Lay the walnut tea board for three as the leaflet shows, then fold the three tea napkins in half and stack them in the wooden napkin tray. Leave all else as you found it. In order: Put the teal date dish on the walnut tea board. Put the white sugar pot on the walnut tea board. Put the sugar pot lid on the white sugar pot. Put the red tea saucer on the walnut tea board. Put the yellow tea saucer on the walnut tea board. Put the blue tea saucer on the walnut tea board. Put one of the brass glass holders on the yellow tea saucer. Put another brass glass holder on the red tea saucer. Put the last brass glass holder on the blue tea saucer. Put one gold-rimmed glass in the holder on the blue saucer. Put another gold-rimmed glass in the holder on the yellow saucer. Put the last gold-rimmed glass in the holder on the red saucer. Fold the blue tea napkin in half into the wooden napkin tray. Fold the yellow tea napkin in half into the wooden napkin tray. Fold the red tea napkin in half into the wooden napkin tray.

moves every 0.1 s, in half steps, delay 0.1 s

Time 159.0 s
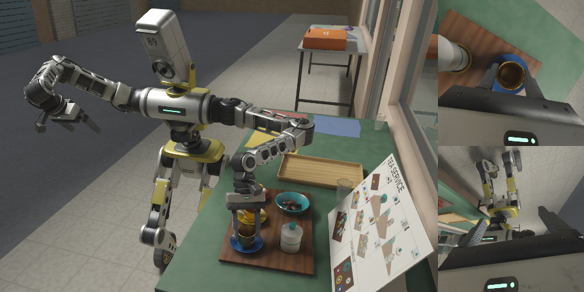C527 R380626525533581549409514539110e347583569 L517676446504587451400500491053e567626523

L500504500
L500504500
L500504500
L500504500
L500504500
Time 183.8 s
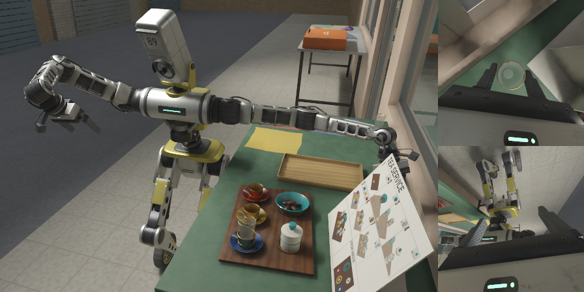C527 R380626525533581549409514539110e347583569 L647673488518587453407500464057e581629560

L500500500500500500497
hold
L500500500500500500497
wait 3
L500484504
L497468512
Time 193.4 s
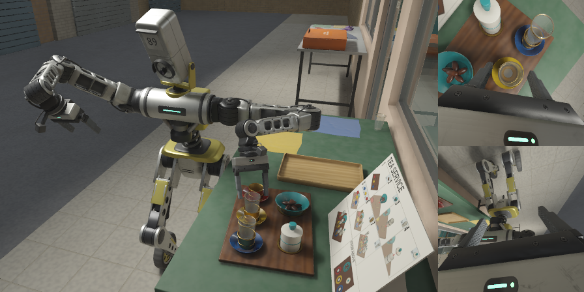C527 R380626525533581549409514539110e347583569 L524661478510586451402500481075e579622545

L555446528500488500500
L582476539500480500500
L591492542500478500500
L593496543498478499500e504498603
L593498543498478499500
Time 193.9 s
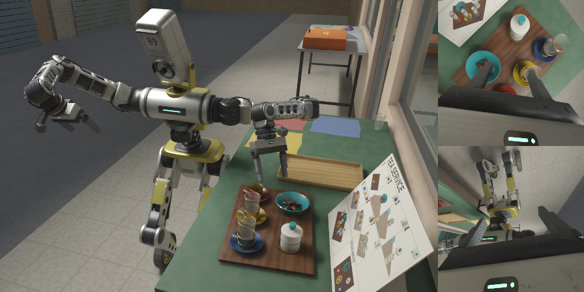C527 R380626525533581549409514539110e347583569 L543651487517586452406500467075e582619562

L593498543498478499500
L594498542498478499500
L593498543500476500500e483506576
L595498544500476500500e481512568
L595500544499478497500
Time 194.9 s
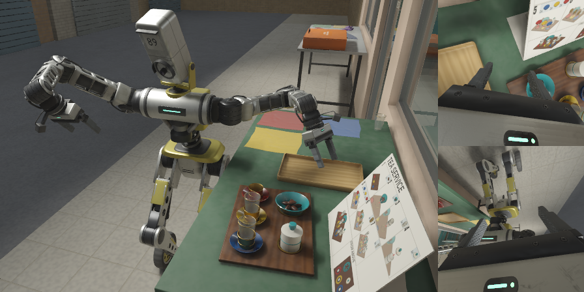C527 R380626525533581549409514539110e347583569 L594650512537585462428499430075e573622602

L591504551499474497500e487504522
L590502553499474497500e490504517
L589502550499474497500
L589504550499474497500
L590504553499474497500
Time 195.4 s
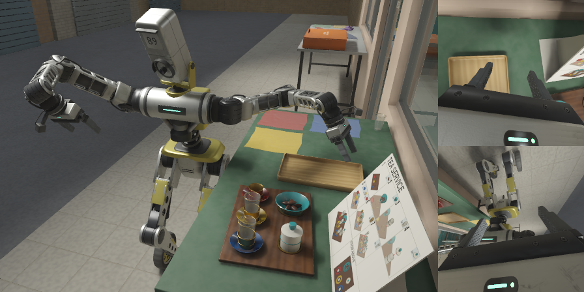C527 R380626525533581549409514539110e347583569 L619651526547584471448500415075e570623608

L590504553499472497500
L587504554499472497500
L585504553499472497500e510506487
L587506554499474497500
L587508554499476497500
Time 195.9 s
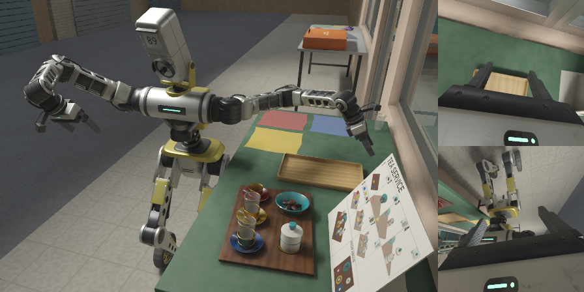C527 R380626525533581549409514539110e347582569 L643652541554583484472500404075e570622606

L584508554501478498500
L583510556501480498500
L579512556500480500500
L564510545500482500500
L547506530499488497500
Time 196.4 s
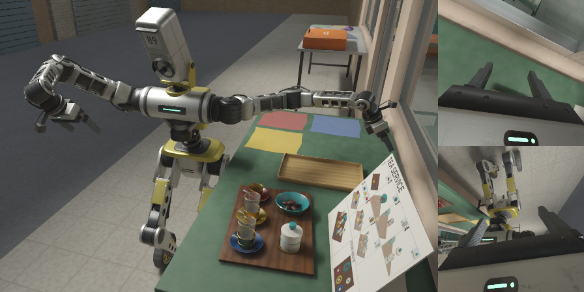C527 R380626525533581549409514539110e347582569 L666655557556583495492500400075e575622599

L523502516
L507500504500498500500
hold
L499500497
hold
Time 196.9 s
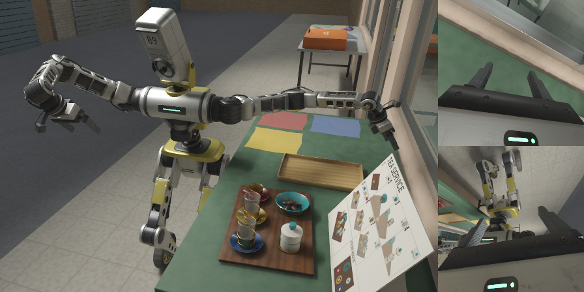C527 R380626525533581549409514539110e347582569 L671656559557582497496500400075e576621594

B495500500
B488500500
B478500500
B470500500
B462500500
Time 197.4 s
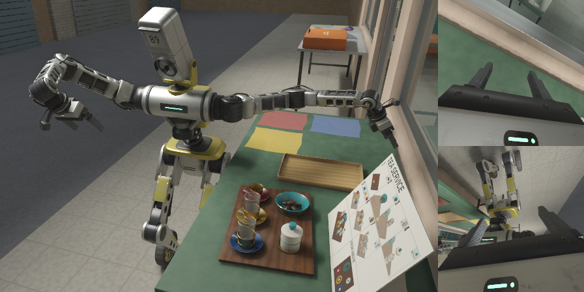C527 R382626531533580549409514539110e348582573 L672656566557582498496500400075e578621599

B455500500
B448500500
B443500499
B438500499
B435500500
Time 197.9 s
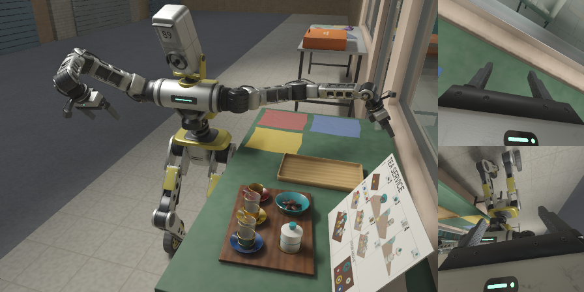C527 R390626558533581549409514539110e356582598 L681656592557582497495500400075e586621624

B433500500
B432500500
B431500500
B432500500
B435500500
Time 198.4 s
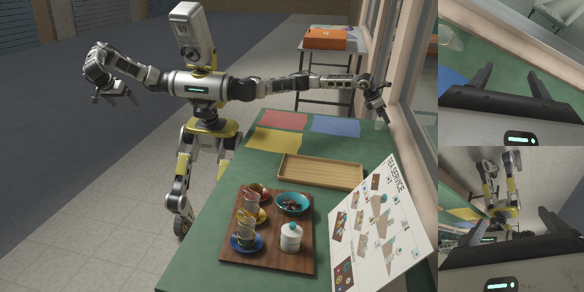C527 R401626594533581549409514539110e367582634 L692656628557582497495500400075e597621659

B439500500
B443500499
B449500499
B455500500
B462500500
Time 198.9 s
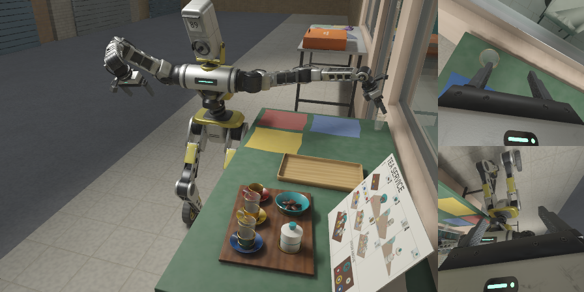C527 R410626624533581549409514539110e377582665 L701656658557582497495500400075e607621691

B470500500
B478500500
B487500500
hold
hold
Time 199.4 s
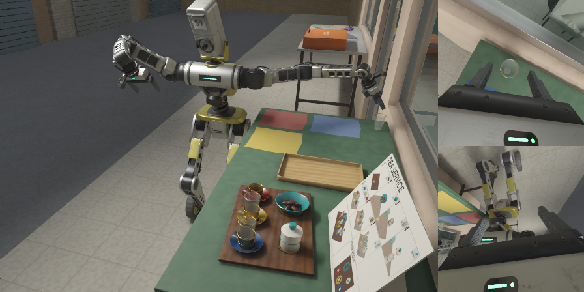C527 R414626636533581549409514539110e382582680 L705656670557582497495500400075e611621705

hold
hold
hold
hold
L504508500
L512516500
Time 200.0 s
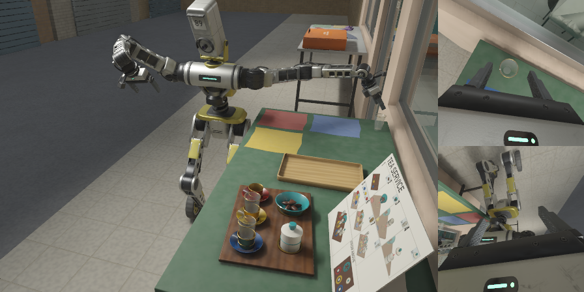C527 R414626636534581549409514539110e382582680 L705656670557582497495500400075e611621705

L517526499
L521532501
L519536500501500498500
L514538499
L509540501
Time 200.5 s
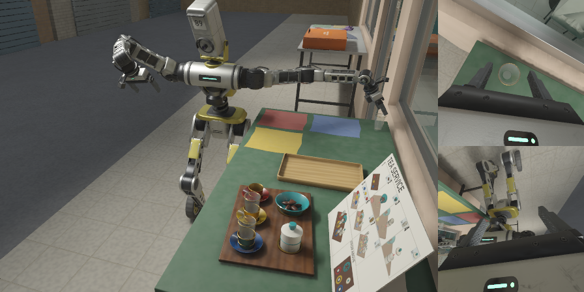C527 R414626636534581549409514539110e382582680 L710664670557582498495500400075e613624701

L503538502
L500532500
L500524500
L500512500
hold
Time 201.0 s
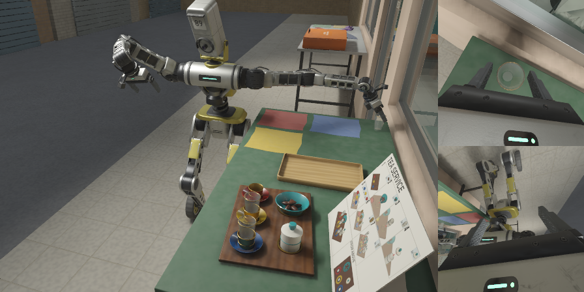C527 R414626636534581549409514539110e382582680 L711673670557582498495500400075e613628699

hold
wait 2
L500500500500500500497
hold
L500500500500500500497
hold
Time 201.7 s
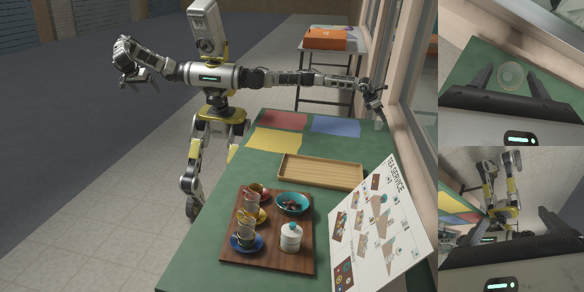C527 R414626636534581549409514539110e382582680 L711673670557582498495500400072e613628699

L500500500500500500497
hold
L500500500500500500497
hold
L500500500500500500497
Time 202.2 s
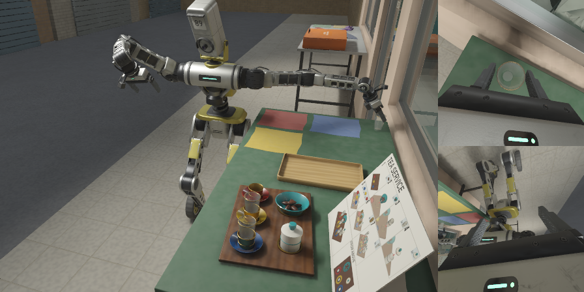C527 R414626636534581549409514539110e382582680 L711673670557582498495500400063e613628699

hold
L500500500500500500497
hold
L500500500500500500497
hold
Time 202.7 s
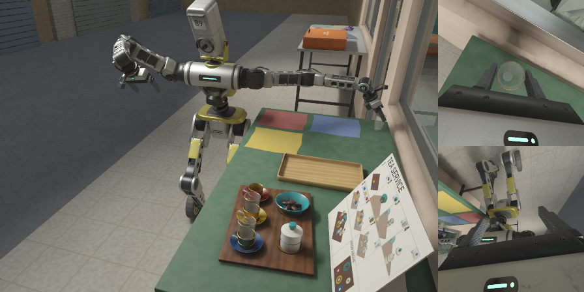C527 R414626636534581549409514539110e382582680 L711673670557582498495500400057e613628699

L500500500500500500497
hold
L500500500500500500497
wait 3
L495480501
L487458499
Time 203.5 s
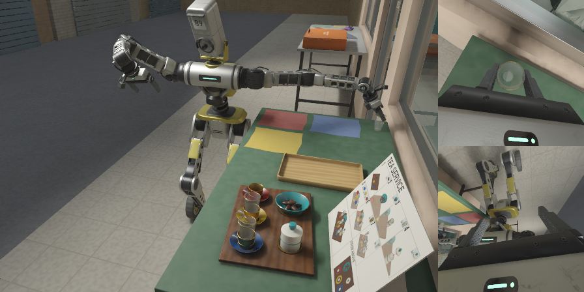C527 R414626636534581549409514539110e382582680 L711673670557582498495501400051e613628699

L474438494e492482525
L461430484500502500500e491476532
L448448462500510500500e488480532
L440472441500516500500
L438486428500518500500
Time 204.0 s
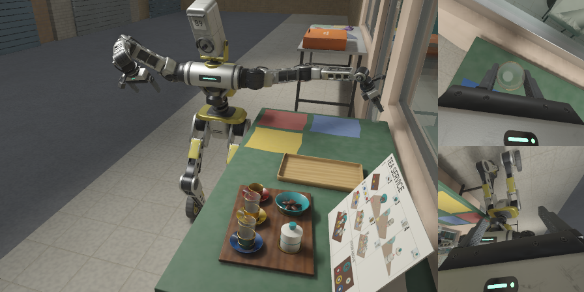C527 R414626636533581549409514539110e382582680 L702659665557582496492501400051e611623707

L437492426499518502500
L436494427499518502500
L436494427500520500500e499502502
L436494427500520500500e504506493
L436494427499518502500
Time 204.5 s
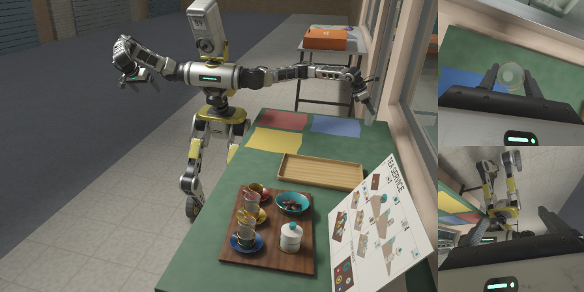C527 R414626636533581549409514539110e382582680 L684656646556582486475501403051e609621709

L436494427500518500500
L433494428500518500500
L432494430499518502500
L434494431499518502500e510502476
L431494432500518500500e511502469
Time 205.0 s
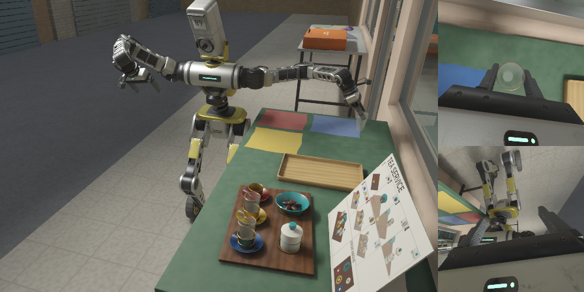C527 R414626636533581549409514539110e382582680 L666654626552582476459500409051e611620705

L431494432500518500500e510498471
L430494433500520500500e511502465
L428494434500522500500
L428496434500522500500
L427496436500520500500
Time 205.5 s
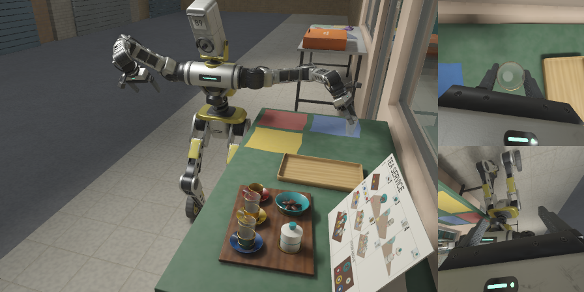C527 R414626636533581549409514539110e382582680 L647653607547582467442500418051e614620696

L425496437500520500500
L425496437500522500500
L425494437500522500500e507508446
L424496439499522502500
L423496441499522502500
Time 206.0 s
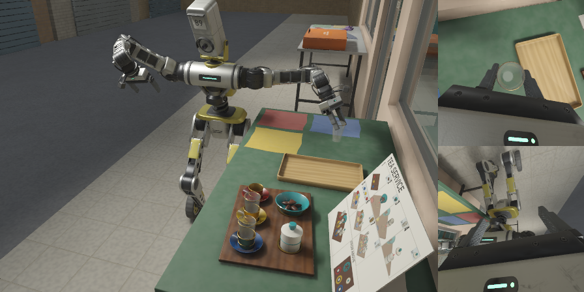C527 R414626636533581549409514539110e382582680 L626651590540582459427501431051e616620682

L422496440498522499500
L422496440498520499500
L423496441500520500500
L423496441500522500500
L423496441500522500500
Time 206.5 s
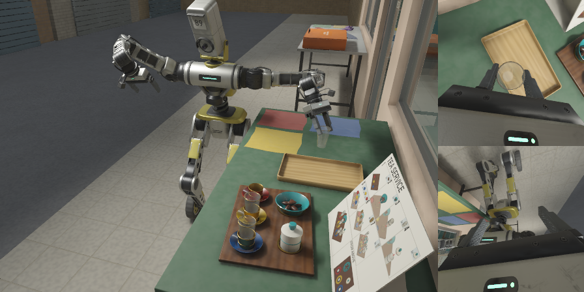C527 R414626636533581549409514539110e382582680 L605651573531582451415500447051e615620665

L423496441500520500500
L423496441500520500500
L424496439500522500500
L424496439499522502500
L424496439497522501500
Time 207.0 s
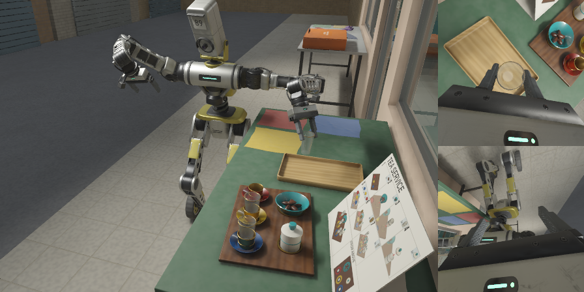C527 R414626636533581549409514539110e382582680 L584650556520582446406501466051e609622646

L424496439498522499500
L424496439500520500500
L425496437500516500500e452498437
L427498438498514499500e448496439
L427498438498514499500e442498440
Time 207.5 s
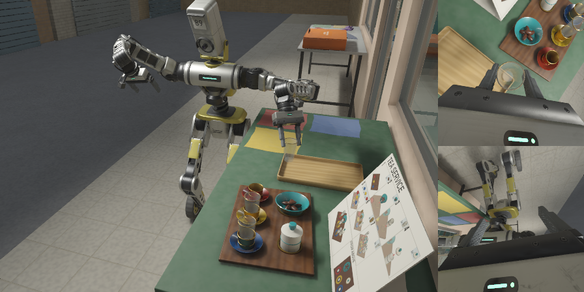C527 R414626636533581549409514539110e382582680 L563649539510582443401500484051e597623628

L428498437500514500500e438498445
Re502498501 L429498435499514502500e431494448
L429498435499514502500
L429498435498516499500
L428500437498516499500
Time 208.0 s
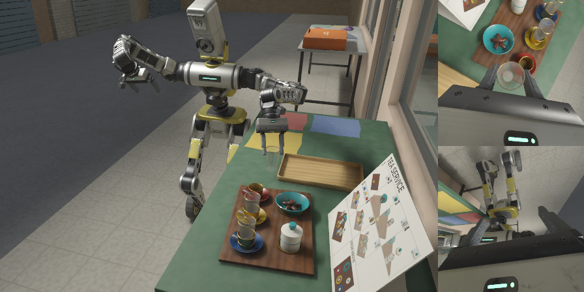C527 R414626636533581549409514539110e382582680 L543649522502582443400500497051e579622613

L435506441500514500500
L456520460500508500500
L481532482
L497524494497500501500
hold
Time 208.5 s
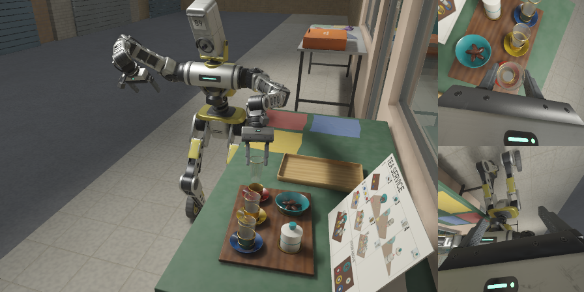C527 R414626636533581549409514539110e382582680 L529653509496582443400501507051e560621605

hold
hold
hold
L501502498
L501506498
L501510498
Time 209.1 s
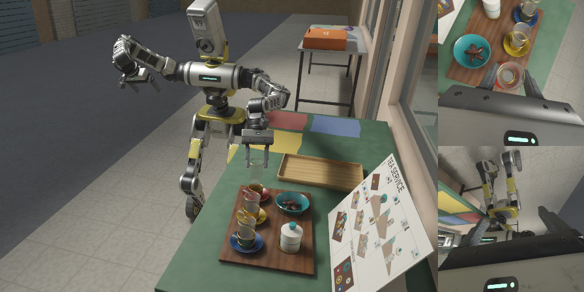C527 R414626636534581549409514539110e382582680 L529654509496581442400500507051e561622605

L502512497
L502512497
L502510497
L502510497
L501510498
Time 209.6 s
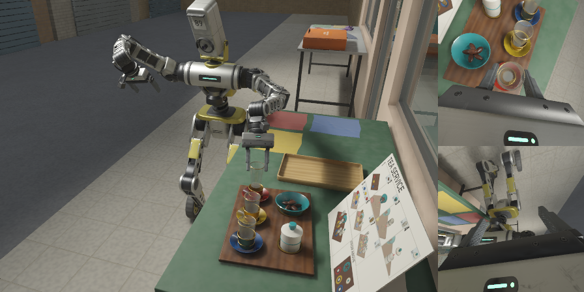C527 R414626636534581549409514539110e382582680 L529657508496581442400501507051e560623605

L500510500
L502510501
L502510501
L500510500
L499510502
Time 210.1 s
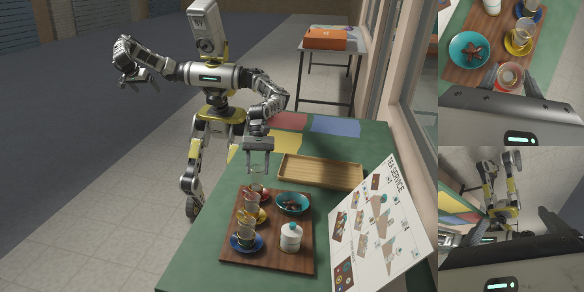C527 R414626636534581549409514539110e382582680 L530660508496581442400500507051e560625605

L499510502
L500510500
L500510500
L500510500
L500510500
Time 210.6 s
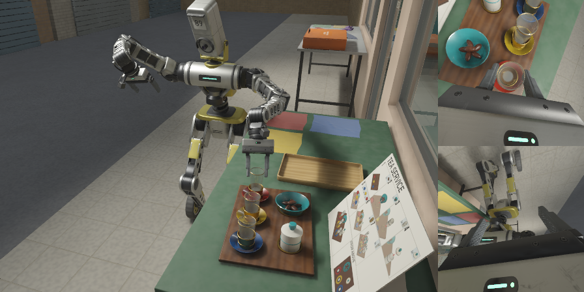C527 R414626636534581549409514539110e382582680 L530663508496581442400500507051e561626605

L500510500
L500510500
L500508500
L500506500
L500504500
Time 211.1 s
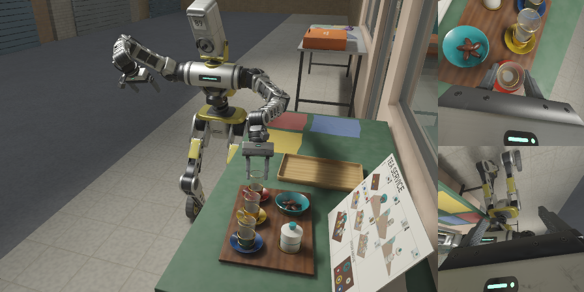C527 R414626636534581549409514539110e382582680 L530665508496581442400501507051e561627605

L500504500
hold
L500502500
L500504500
L500504500
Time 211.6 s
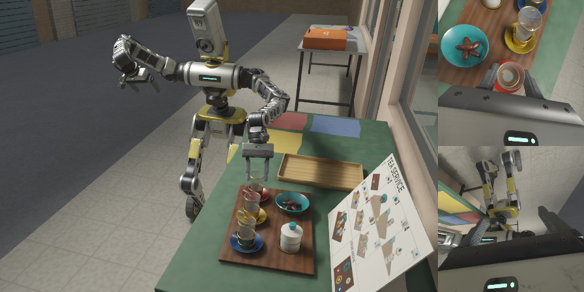C527 R414626636534581549409514539110e382582680 L530666508496581442400500507051e561628605

L500504500
L499504502
L499504502
L500504500
hold
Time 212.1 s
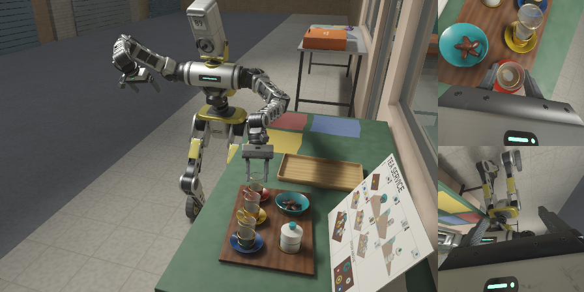C527 R414626636534581549409514539110e382582680 L530668508496581442400500507051e561628606

L500508500
L500500500
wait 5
L500500500500500500524
hold
hold
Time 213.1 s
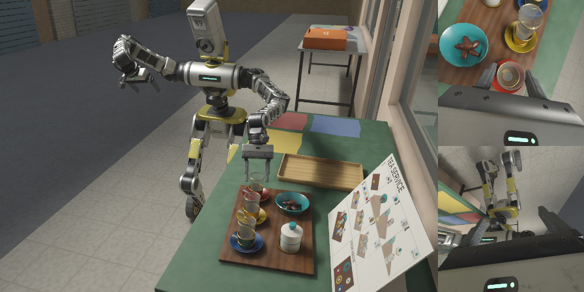C527 R414626636534581549409514539110e382582680 L530668508496581442400501507074e561628605

hold
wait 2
L500484504
L501462510
L503438515
L499426525
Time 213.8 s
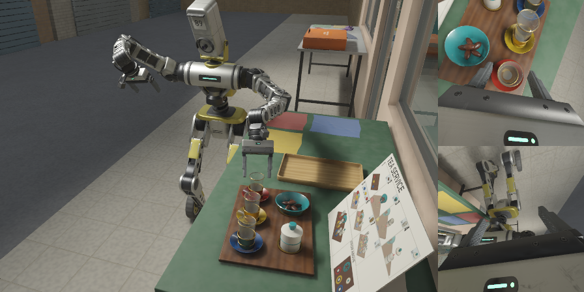C527 R414626636534581549409514539110e382582680 L530662509496581442400501507075e562627606

L489434542
L478452557
L469472568
L465486570502498501475
L473496558506490506500
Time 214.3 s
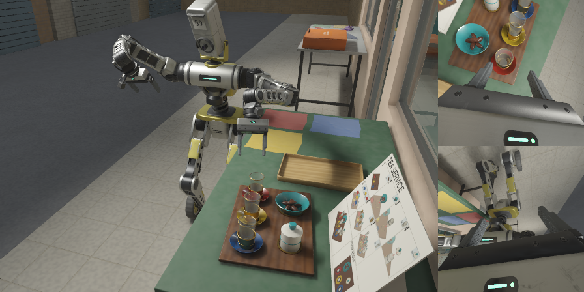C527 R414626636534581549409514539110e382582680 L524648524496581442400501507075e571622609

L480502542510480511500
L484506535511474513500
L483506532510472515500
L485506533511472516500
L485506533512472514500
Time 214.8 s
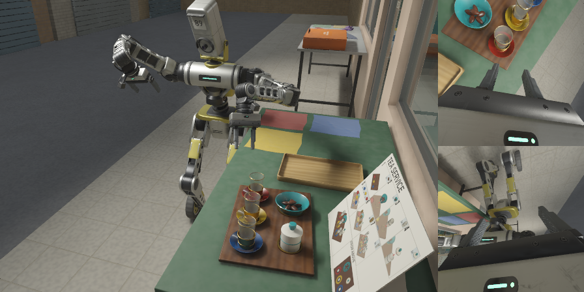C527 R414626636534581549409514539110e382582680 L519649535499585448402490486050e572622609

L485506533511472513500
L483506532511474513500
L486504531511474513500
L485504533511472513500
L483506532512472514500
